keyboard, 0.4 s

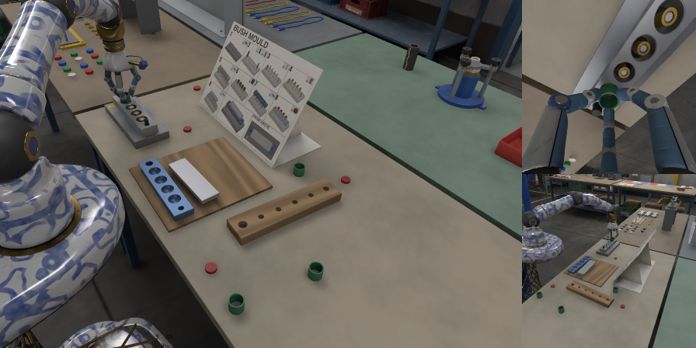R -415 625 1121, -1 100 1, -76 0 -65, 26, tips 0 -21 146, 18 11 146, -19 11 146. Base. Camera 707, 2 64 76, 100 -3 0

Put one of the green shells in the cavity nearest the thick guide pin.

> f12 x15
